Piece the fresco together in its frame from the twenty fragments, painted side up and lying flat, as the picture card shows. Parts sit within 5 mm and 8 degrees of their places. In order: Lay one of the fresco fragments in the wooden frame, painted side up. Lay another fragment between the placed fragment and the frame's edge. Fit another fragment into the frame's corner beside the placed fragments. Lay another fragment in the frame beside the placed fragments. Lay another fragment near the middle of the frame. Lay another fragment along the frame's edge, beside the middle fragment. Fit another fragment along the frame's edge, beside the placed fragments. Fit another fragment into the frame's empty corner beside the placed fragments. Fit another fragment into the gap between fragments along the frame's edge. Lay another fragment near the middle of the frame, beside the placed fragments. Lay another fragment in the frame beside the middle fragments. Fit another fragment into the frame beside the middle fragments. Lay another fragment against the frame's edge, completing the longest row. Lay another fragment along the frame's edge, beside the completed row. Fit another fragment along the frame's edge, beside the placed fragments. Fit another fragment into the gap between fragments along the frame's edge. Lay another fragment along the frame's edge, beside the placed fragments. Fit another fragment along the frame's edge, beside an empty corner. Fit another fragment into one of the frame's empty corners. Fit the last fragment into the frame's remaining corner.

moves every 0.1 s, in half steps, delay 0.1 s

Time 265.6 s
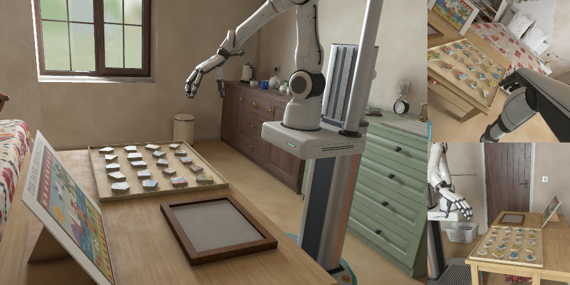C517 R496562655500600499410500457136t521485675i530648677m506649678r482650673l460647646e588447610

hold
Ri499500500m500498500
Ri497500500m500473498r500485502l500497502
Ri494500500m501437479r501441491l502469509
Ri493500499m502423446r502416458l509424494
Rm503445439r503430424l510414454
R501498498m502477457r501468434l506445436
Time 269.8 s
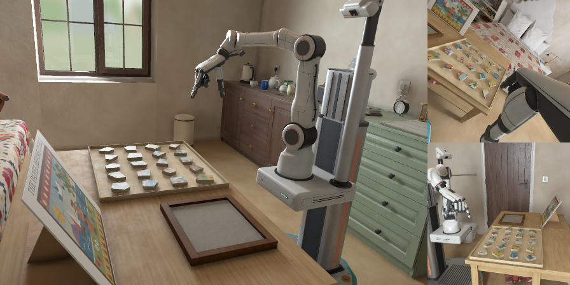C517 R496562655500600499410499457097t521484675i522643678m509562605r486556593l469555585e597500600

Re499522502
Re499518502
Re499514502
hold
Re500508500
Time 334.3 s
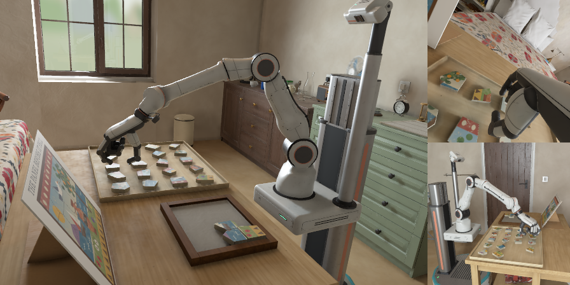C517 R417618553498600500404498470030t523531657i523602658m509561606r486557594l470556584e549518567

R463512532497488501500
R482506517499494502500
R494502505
hold
R500498500
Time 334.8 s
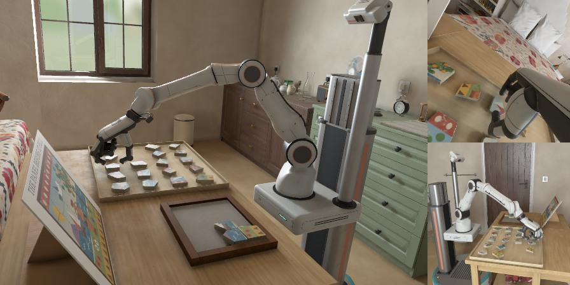C517 R410621559497600499407497462030t523531657i523602658m509561606r486557594l470556584e539525571

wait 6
R503498499
hold
R503496499
hold
hold
hold
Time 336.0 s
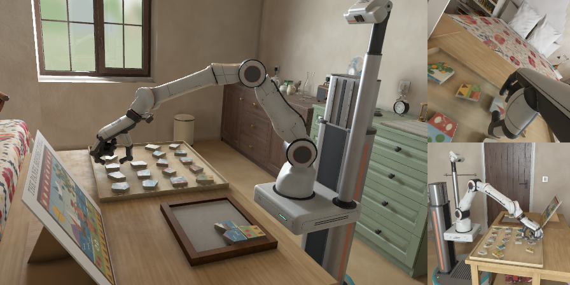C517 R410621559497600499407497463030t523531657i523602658m509561606r486557594l470556584e539525571

R502502501
R501506503500498500500
R501512503
R502514501
R502512501
R502508501
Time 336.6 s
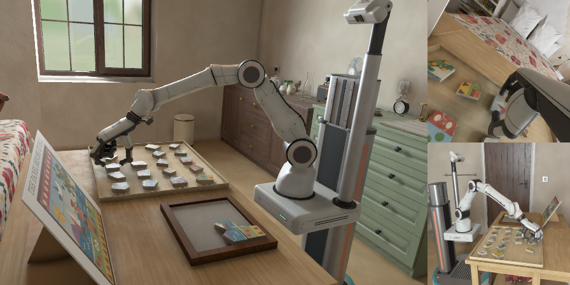C517 R409623559497600499408497462030t523531657i523602658m509561606r486557594l470556584e538525571

R502504501
hold
hold
R502498501t500503498i500497498
R502500501t501505498i501495498
hold
